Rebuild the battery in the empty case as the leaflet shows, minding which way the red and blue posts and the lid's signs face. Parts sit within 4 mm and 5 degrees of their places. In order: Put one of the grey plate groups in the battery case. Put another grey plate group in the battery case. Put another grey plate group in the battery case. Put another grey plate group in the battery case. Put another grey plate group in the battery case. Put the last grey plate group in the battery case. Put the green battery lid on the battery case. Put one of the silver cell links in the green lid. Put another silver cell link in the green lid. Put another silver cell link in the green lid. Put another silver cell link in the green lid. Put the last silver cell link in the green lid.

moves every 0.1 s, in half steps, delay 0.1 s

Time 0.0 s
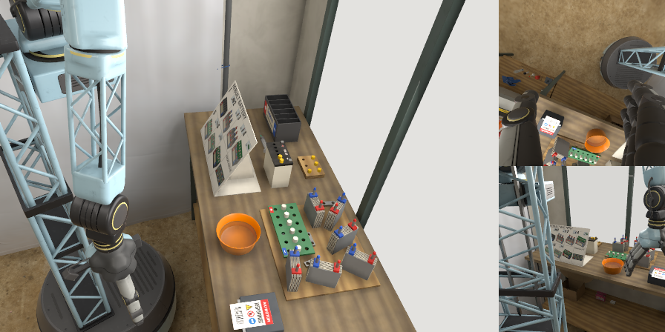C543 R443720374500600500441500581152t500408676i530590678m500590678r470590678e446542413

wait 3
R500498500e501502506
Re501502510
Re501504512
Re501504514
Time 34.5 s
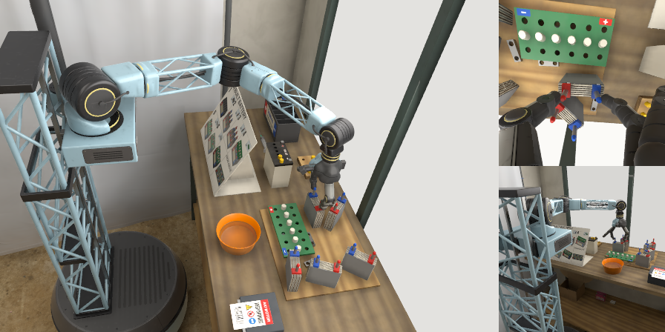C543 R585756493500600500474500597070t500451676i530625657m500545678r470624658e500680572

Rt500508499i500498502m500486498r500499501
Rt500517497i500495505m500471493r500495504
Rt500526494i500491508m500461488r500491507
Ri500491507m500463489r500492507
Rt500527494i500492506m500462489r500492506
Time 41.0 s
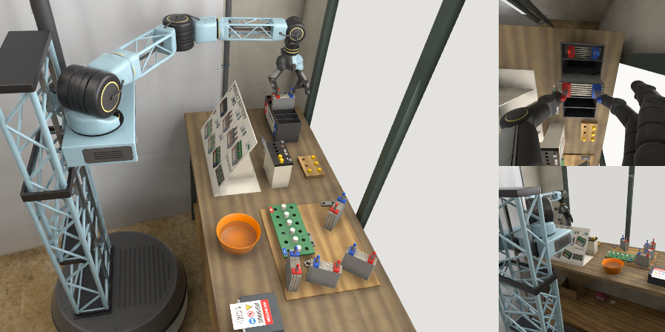C543 R562740638501600500598499522066t500453676i530595676m500543678r470595676e447672614

R500558500
R499544498e499526498
R499534498e499524498
R499520498
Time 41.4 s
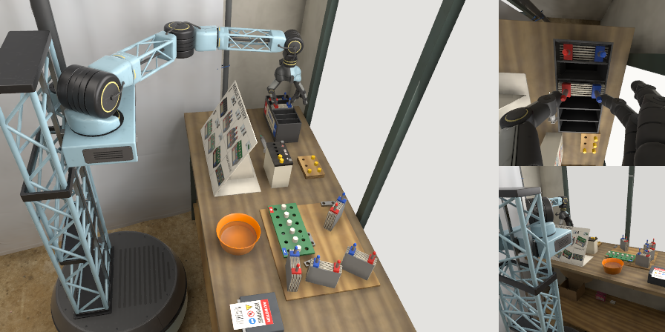C543 R562753638501600500598499522066t500453676i530595676m500543678r470595676e448679614

R499514498t500520497m500470493
Rt500507499m500490498
Rt500499500m500500501
Rm500501500
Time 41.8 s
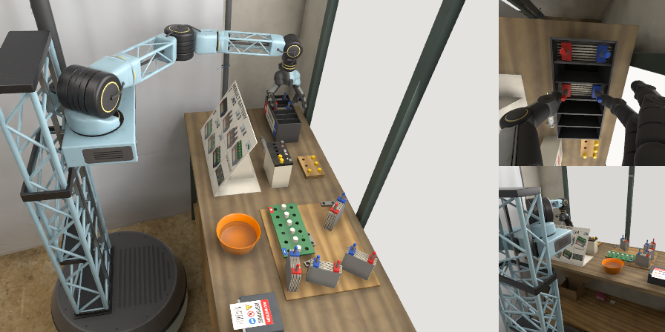C543 R562757638502600500598498522068t500452676i530595676m500544678r470595676e448681613

Rt500499500
Rt500499500m500500499
Rt500496500m500502499
Rt500492500i500510495m500508500r500510495
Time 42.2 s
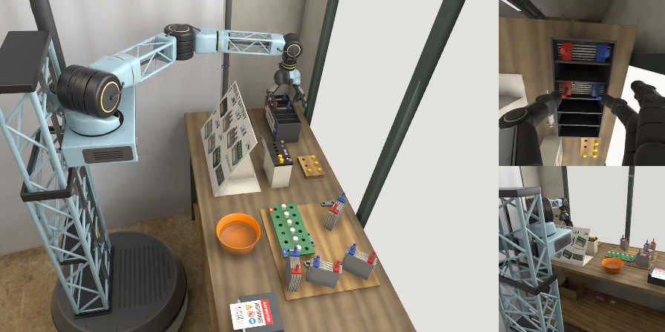C543 R562756638502600500598498522070t500451676i530595676m500545678r470595676e447681614

R500500500t500490500i500517491m500511500r500517491
Rt500494500i500517490m500508500r500519489
Rt500498500i500516489m500503500r500515490
Ri500513490r500511491
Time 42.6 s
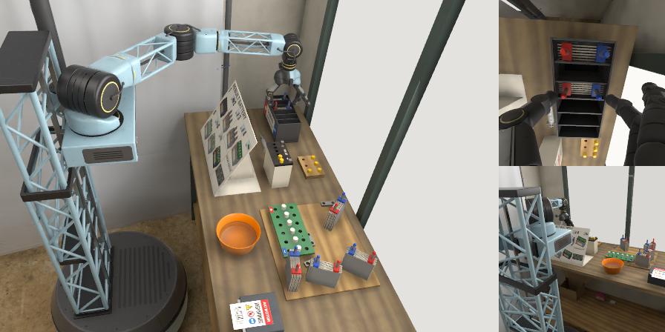C543 R562756638502600500598498522089t500443676i530611667m500555678r470612667e448681614

Rt500501500i500510492r500509492
Ri500506495r500507494
hold
R500500500i500502498
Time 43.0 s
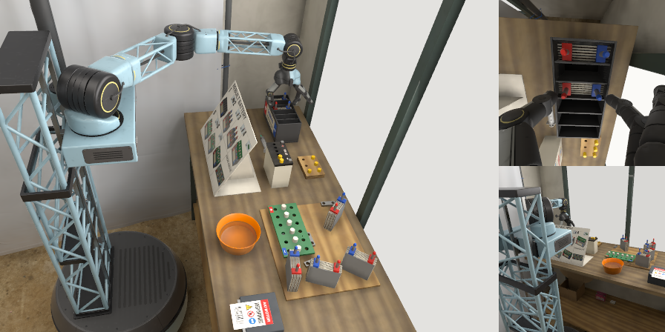C543 R562756638502600500598498522088t500443676i530623658m500555678r470624658e448681614

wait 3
Re498492501
Re505468502
Re505450502
Re504442501
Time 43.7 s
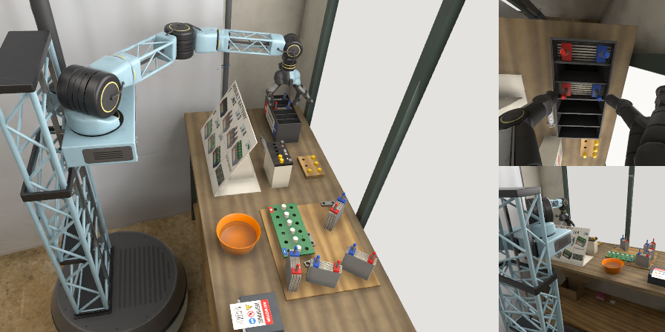C543 R562757638501600500598499522088t500443676i530624657m500555678r470624657e448678614

Re508446499
hold
hold
hold
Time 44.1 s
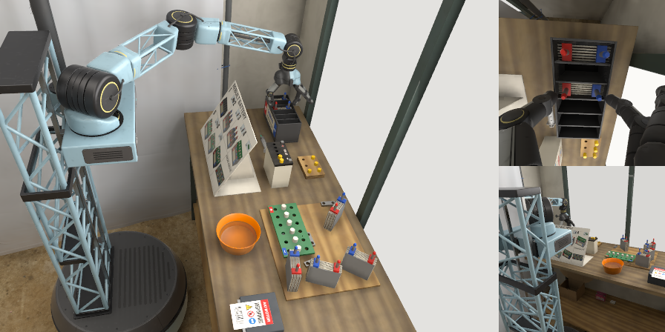C543 R562756638501600501598498522088t500443676i530624657m500555678r470624657e449668614

hold
hold
hold
R498500501
Re537376477
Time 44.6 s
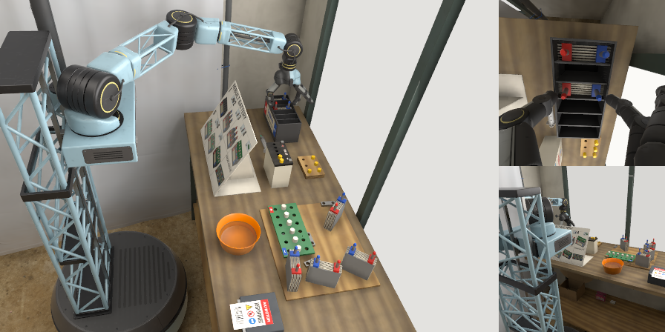C543 R562756638502600500598498522088t500443676i530624657m500555678r470624657e449668614

Re564316451
Re562332447
Re550380454
Re538420462
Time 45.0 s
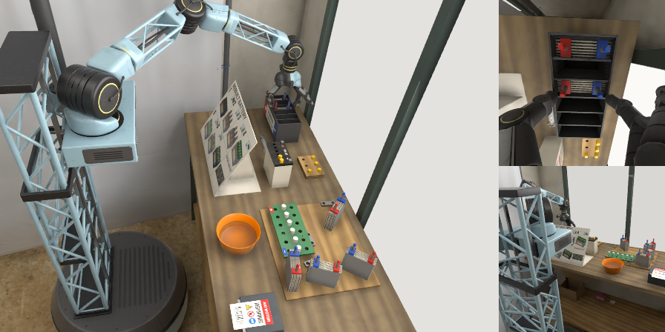C543 R562757636501600500598499520088t500443676i530624657m500555678r470624657e456649609

Re527456474
Re524470477
Re523470475
Re527472474
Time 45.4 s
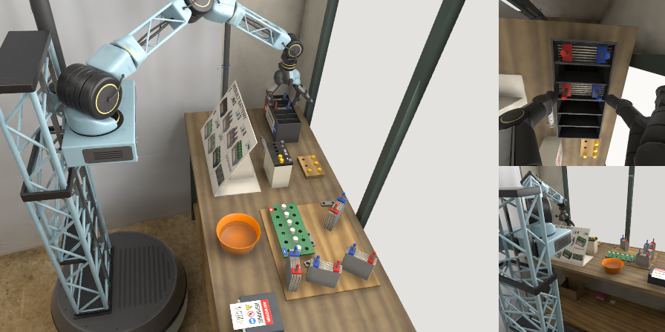C543 R562756638502600500598498522088t500443676i530624657m500555678r470624657e463637602

Re527474474
R500500500e526476472
Re526478472
Re528480471
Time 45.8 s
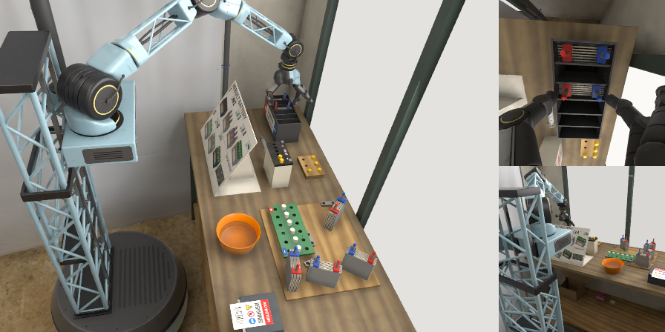C543 R562757638502600500598498521088t500443676i530624657m500555678r470624657e468631596

Re528480471
Re530484471
Re528484469
Re526486470
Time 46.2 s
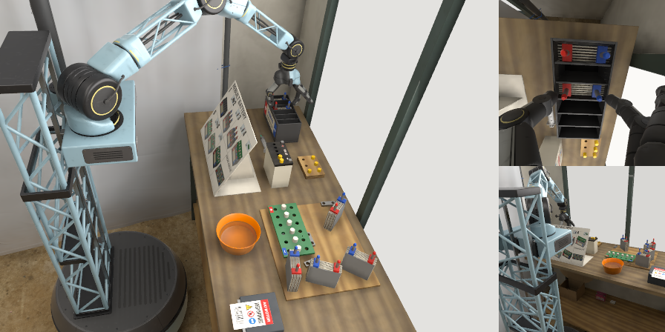C543 R562757638502600500598498521088t500443676i530624657m500555678r470624657e474627590

Re524488473
Re528490469
Re528490469
R500498500e528492469
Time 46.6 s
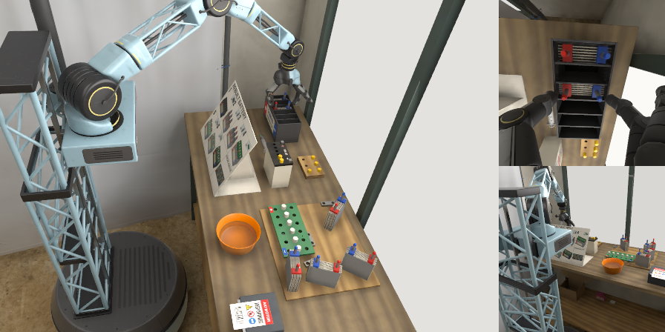C543 R562757638502600500598498521088t500443676i530624657m500555678r470624657e479625584

Re527494468
R500490500
R499478498
R499462496500498500500e499474485
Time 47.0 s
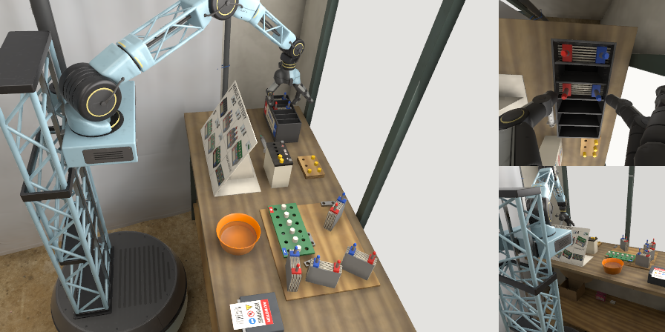C543 R562755638502600500598498521088t500443676i530624657m500555678r470624657e484623579

R499452490500496500500e498464482
R502452470500490500500
R500464445500482500500
R505476416501472502500
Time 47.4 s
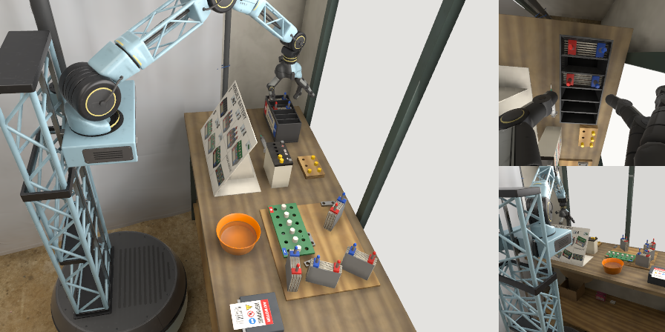C543 R562746634502600500596498527088t500443676i530624657m500555678r470624657e483616575

R513484390499464503500
R521490377498460501500
R525494375498458501500
R531494375501458502500
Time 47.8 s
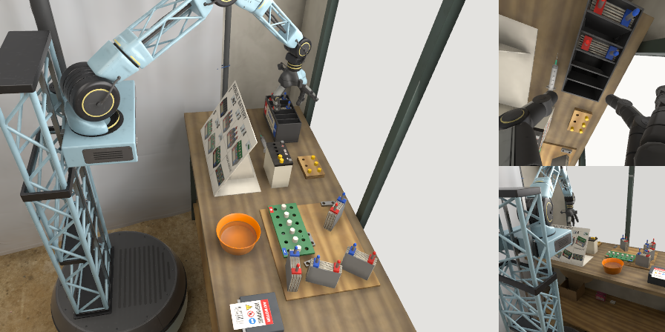C543 R565743611502600500586498551088t500443676i530625657m500555678r470624657e487604561

R538492375501458502500
R537494373498458501500
R536494376498456501500
R537498378498456501500
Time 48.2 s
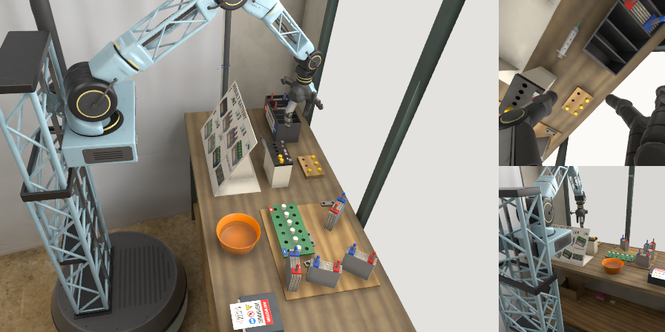C543 R572742584502600500565499576088t500443676i530624657m500555678r470624657e493599543

R538500375500458500500
R538500375500458500500
R536500376498456501500
R536500376498456501500
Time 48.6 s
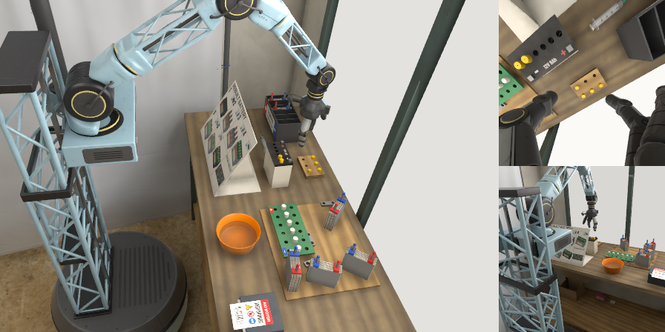C543 R580742558501600501538499593088t500443676i530625657m500555678r470624657e499597524

R538502375500458500500
R538500375500458500500
R538502375500458500500
R538502377500458500500
